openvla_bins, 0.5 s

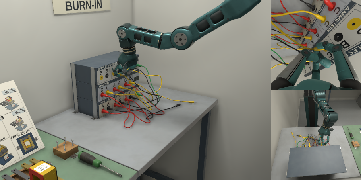R -74 -75 1361, -35 60 72, -70 -68 22, 20, tips 0 30 106, 9 5 149, -13 7 150. Base. Camera 1441, -1 -94 -34

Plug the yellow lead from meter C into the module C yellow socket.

127 128 129 128 128 128 31 128 128 128 128 128 128 128 128 128 128 128 128
